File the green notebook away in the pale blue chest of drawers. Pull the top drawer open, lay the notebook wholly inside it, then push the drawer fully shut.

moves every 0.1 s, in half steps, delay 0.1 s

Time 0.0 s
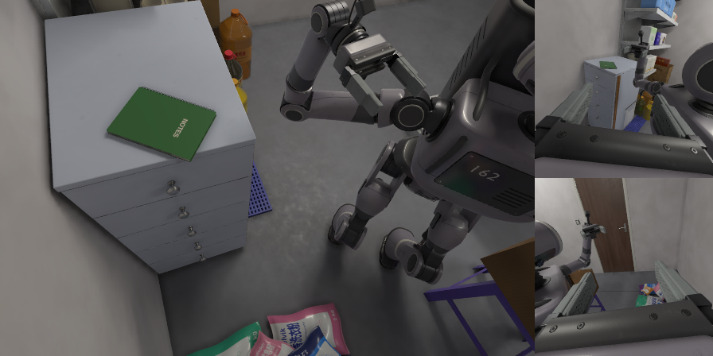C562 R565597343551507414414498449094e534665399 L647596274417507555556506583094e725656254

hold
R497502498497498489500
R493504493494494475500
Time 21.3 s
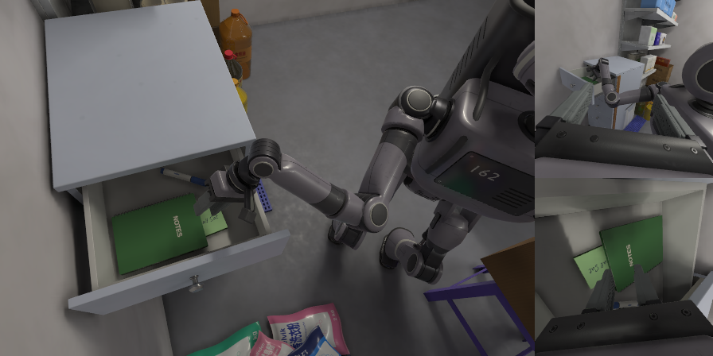C562 R476667316442579479426438473033e570660316 L647596274417507555556506583094e725656254

R516430489
R510452492
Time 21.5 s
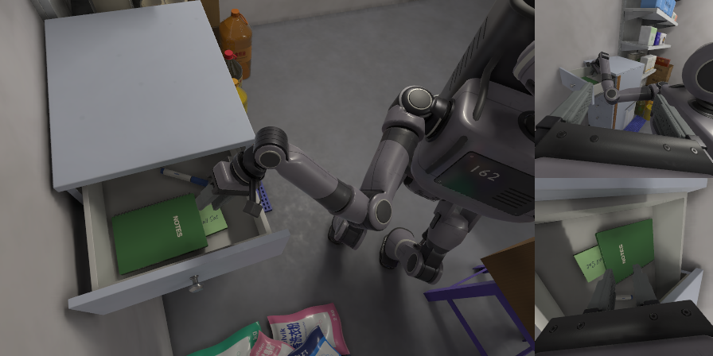C562 R478657315442579479426438473030e569655315 L647596274417507555556506583094e725656254

R505476496
hold
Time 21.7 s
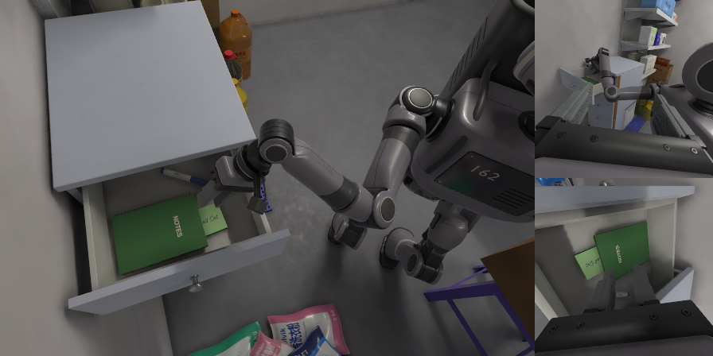C562 R480652314442579479426438473030e569651314 L647596274417507555556506583094e725656254

hold
hold
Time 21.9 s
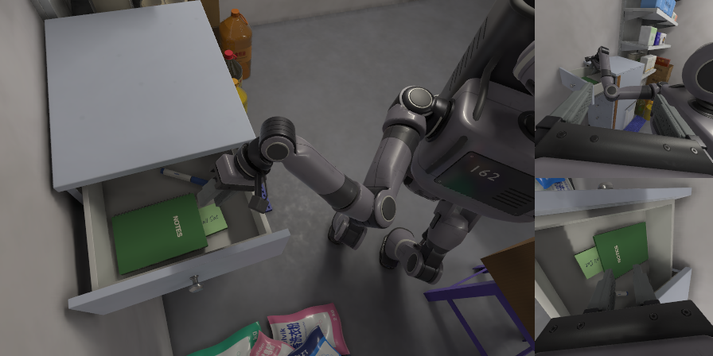C562 R480651314442579479426439473030e569650314 L647596274417507555556506583094e725656254

R498476499502502501500
R499446497503504502495
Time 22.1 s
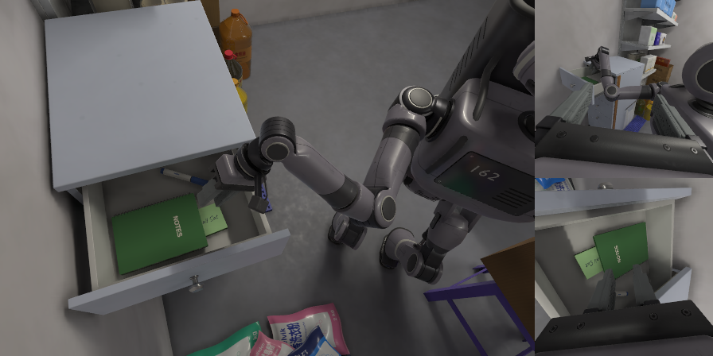C562 R480651314442579479426439473030e569651314 L647596274417507555556506583094e725656254

R501420498504508505500
R500406493507508507492
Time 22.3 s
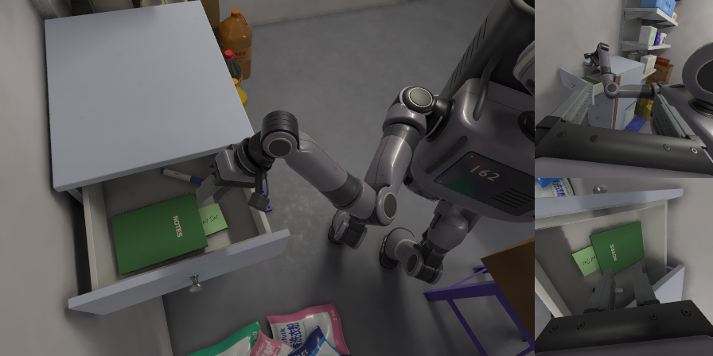C562 R480643314441579482426438473030e568647314 L647596274417507555556506583094e725656254

R504406472509510508500
R510418450508510510496
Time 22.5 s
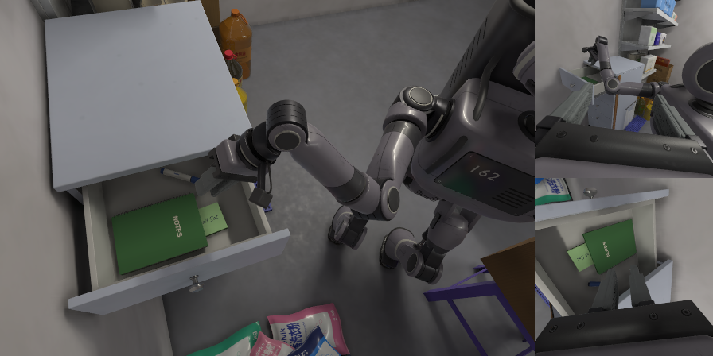C562 R480633313438577486427437474022e567641315 L647596274417507555556506583094e725656254

R516448425508510510500
R518476407508510510497
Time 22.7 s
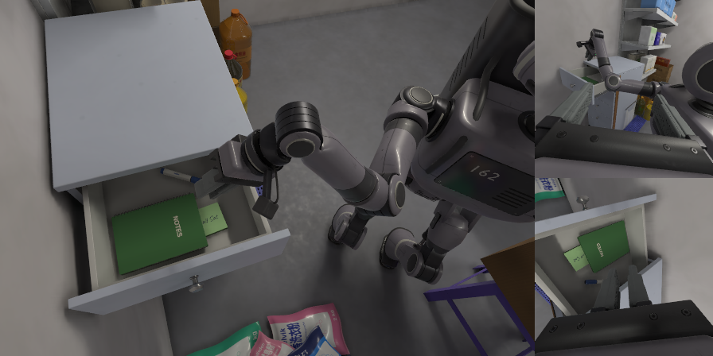C562 R481625306435576491428435475018e567636315 L647596274417507555556506583094e725656254

R519494399506508509500
R521502400506508509496
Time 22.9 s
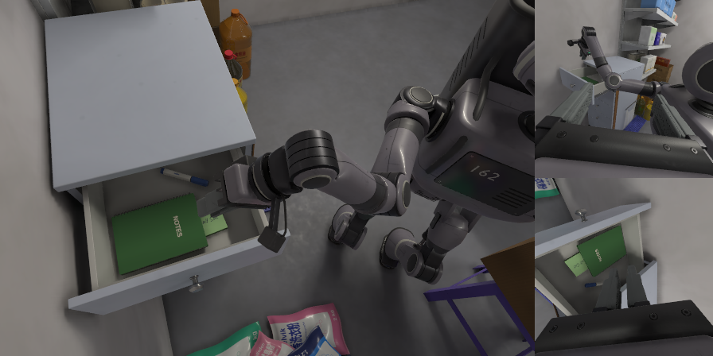C562 R483623295433574496429434475015e569634315 L647596274417507555556506583094e725656254

R519526410508510510500
R515554424508510510500
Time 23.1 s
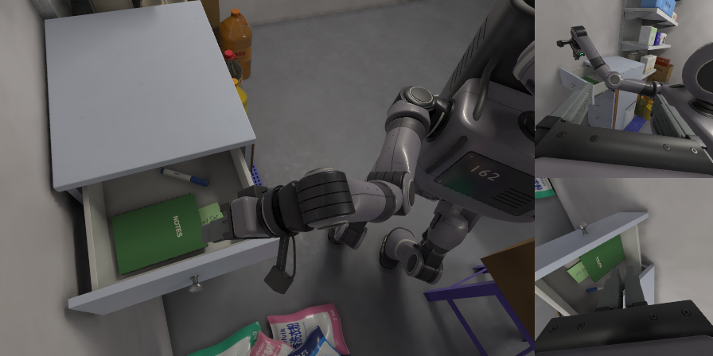C562 R486624285430572500430433476011e570632314 L647596274417507555556506583094e725656254

R508582453506508509500
R504598479507508507496
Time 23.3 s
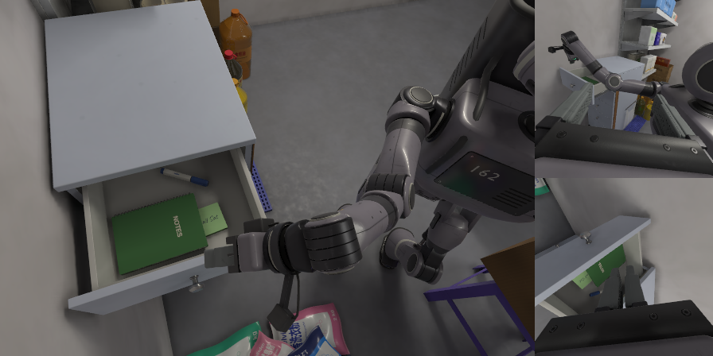C562 R487631278428569505432431476011e571633314 L647596274417507555556506583094e725656254

R500606493507508507500
R499606497507508507495
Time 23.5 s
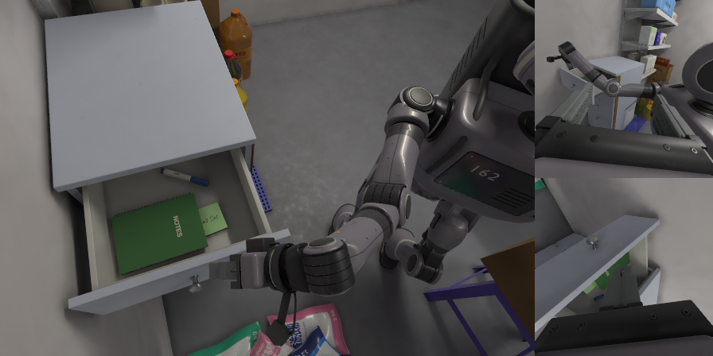C562 R487642276427567510433430476003e573641312 L647596274417507555556506583094e725656254

R500604500507508507500
R501598503507508507500e519564503
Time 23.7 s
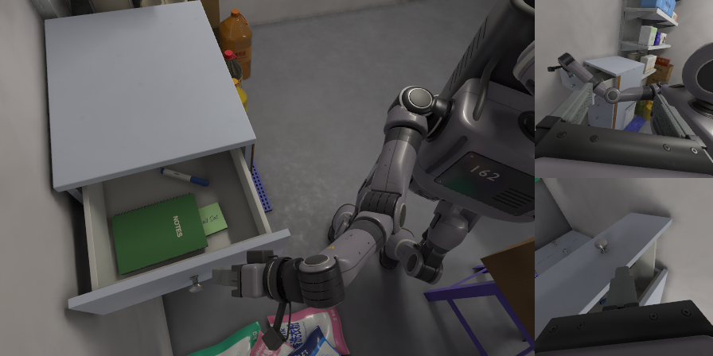C562 R487654276425565514434429476000e575650312 L647596274417507555556506583094e725656254

R496576514504506505500
R490548527502504504500
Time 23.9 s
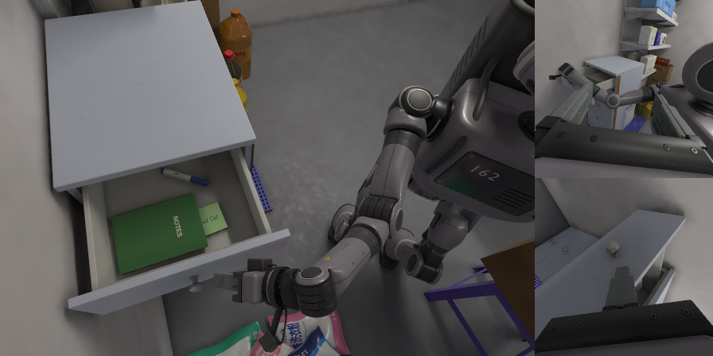C562 R487664277424563518435428476000e577658312 L647596274417507555556506583094e725656254

R484522540
R483508546
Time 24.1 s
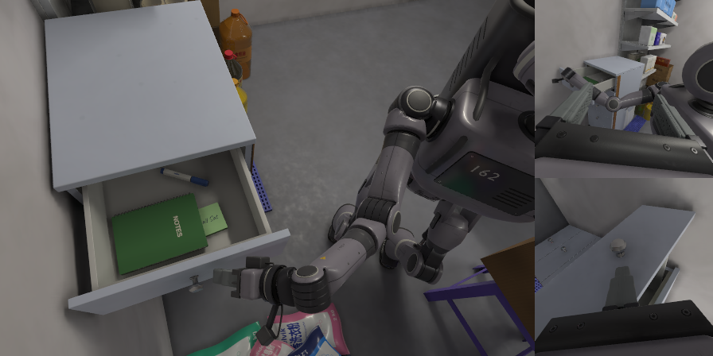C562 R486668280424562519436427477000e578663313 L647596274417507555556506583094e725656254

R479500560
R466500592
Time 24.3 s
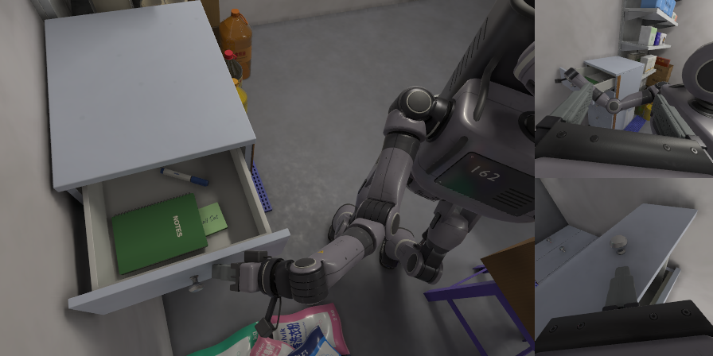C562 R485669282423562516436427476000e579666313 L647596274417507555556506583094e725656254

R456500614
R456500619503506499500
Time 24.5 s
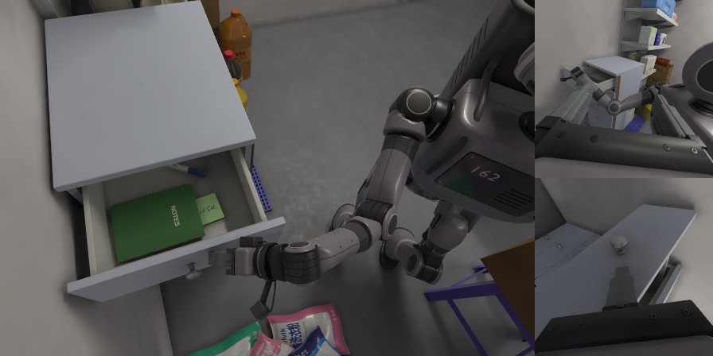C562 R482668291423562516436427476000e579669315 L647596274417507555556506583094e725656254

R457502617
R456502619
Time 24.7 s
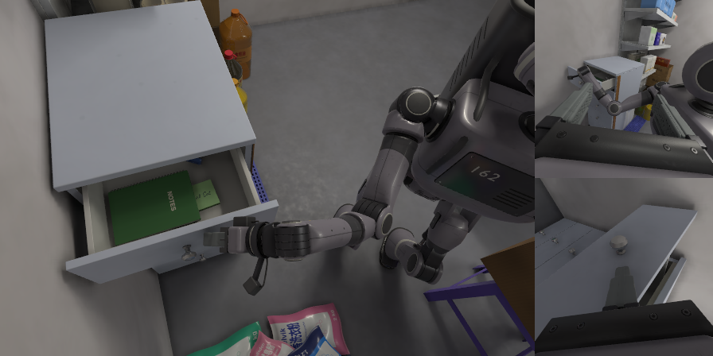C562 R478668301423562516436427476000e578672316 L647596274417507555556506583094e725656254

R455502620
R455502620
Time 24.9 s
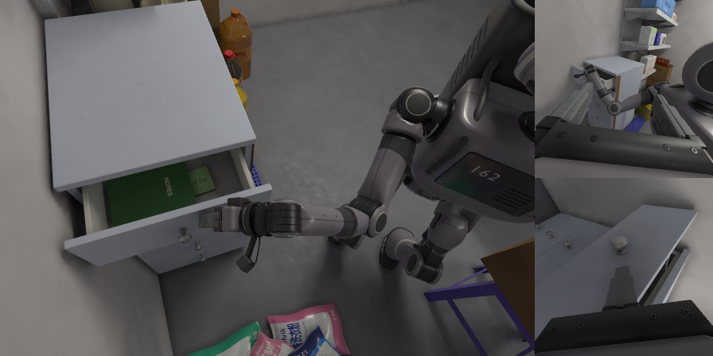C562 R474668312423562516436427476000e576674318 L647596274417507555556506583094e725656254

R455502616
R458502608
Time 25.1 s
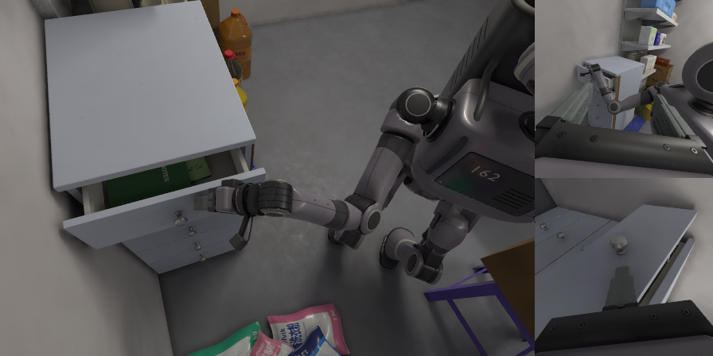C562 R470668322423562516436427476000e572676321 L647596274417507555556506583094e725656254

R464502591503506499500
R471502572
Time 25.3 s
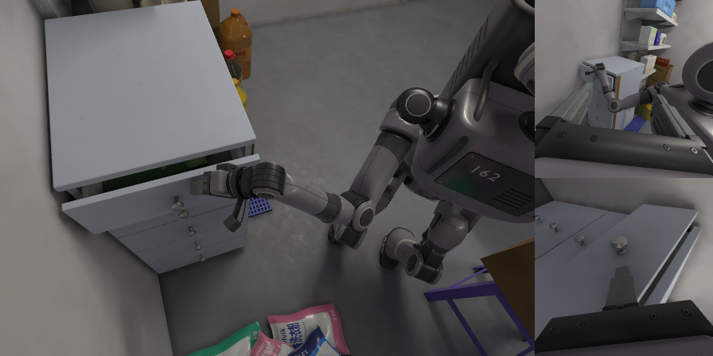C562 R467668331423562517436427476000e569677323 L647596274417507555556506583094e725656254

R480502551503504499500
R483502541
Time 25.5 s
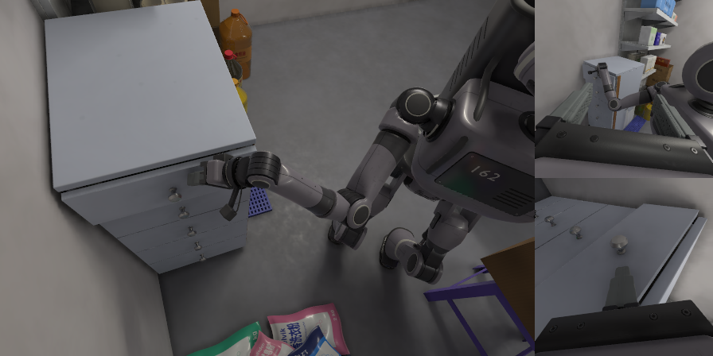C562 R465668336423562517436427476000e567677324 L647596274417507555556506583094e725656254

R485502535
R486502534
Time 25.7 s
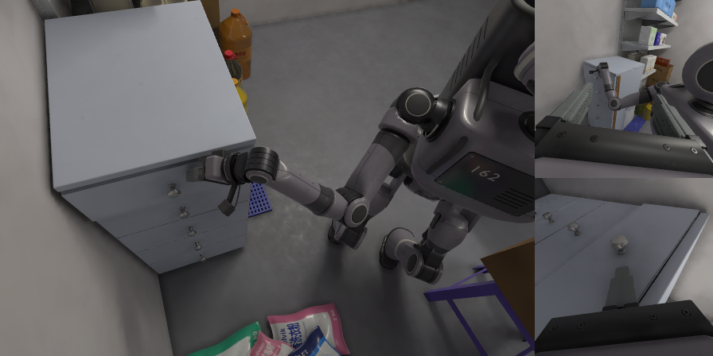C562 R464668339424562517436427476000e565677325 L647596274417507555556506583094e725656254

R487502532
R487502532
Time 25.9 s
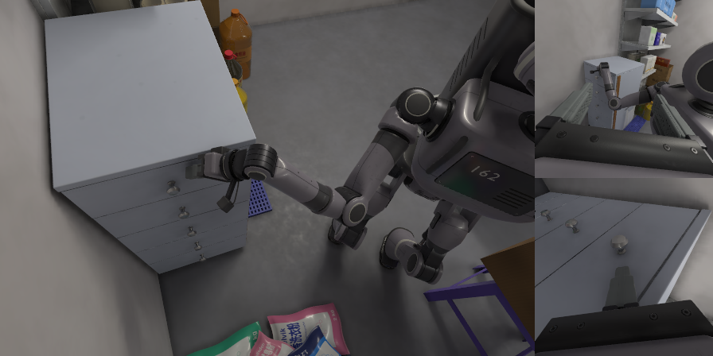C562 R464668340424562517436427476000e565677326 L647596274417507555556506583094e725656254

hold
hold
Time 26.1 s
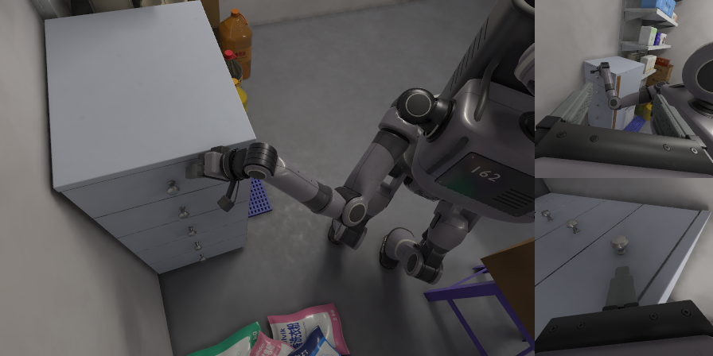C562 R464668340424562516436427476000e564677326 L647596274417507555556506583094e725656254

R509490508502506501510
R532476487503506502527
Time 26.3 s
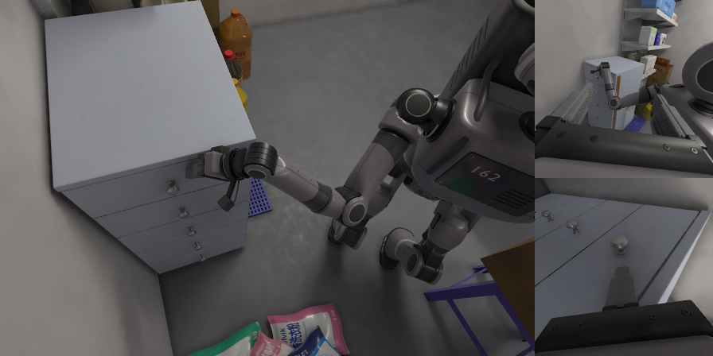C562 R464668340424562516436427476000e564677326 L647596274417507555556506583094e725656254

R557458462502504501500
R570448445500502500540
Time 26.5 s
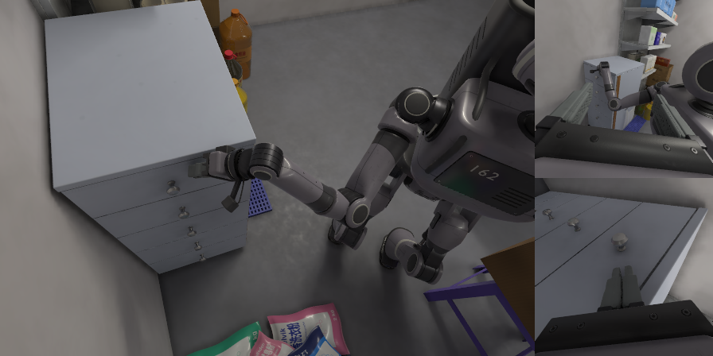C562 R468665338423562519436427476021e566677325 L646595275417507555556506583094e725656254

R572440458500500500523
R569432473500500500524
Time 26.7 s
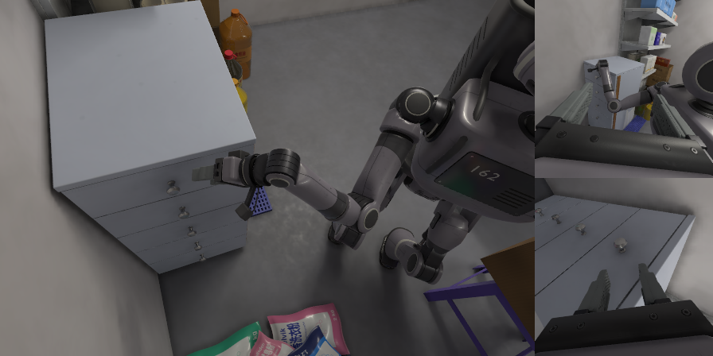C562 R476659332423562519436427477050e571675321 L647596274417507555556506583094e725656254

R568430479
R562434480501500498510
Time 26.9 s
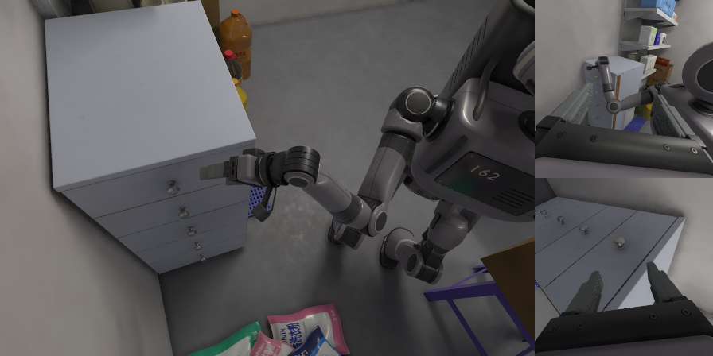C562 R484651330423561519436427476070e574672318 L647596274417507555556506583094e725656254

R549448486
R532464490
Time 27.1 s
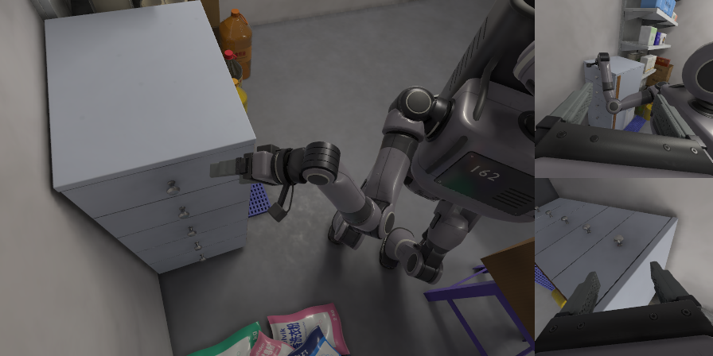C562 R490644328423561519436427476080e577668315 L647596274417507555556506583094e725656254

R515482495
R506494499
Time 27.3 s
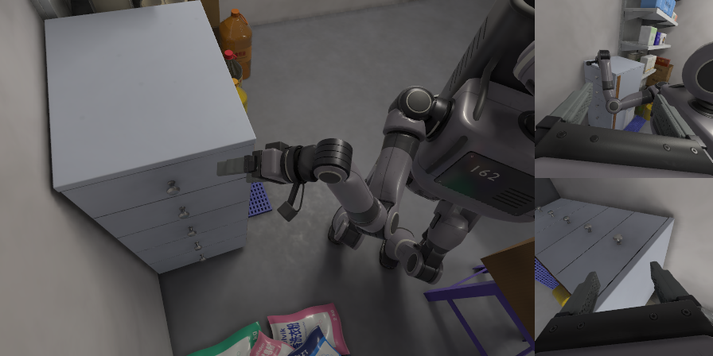C562 R493641327424562519436427476080e578666314 L647596274417507555556506583094e725656254

hold
hold
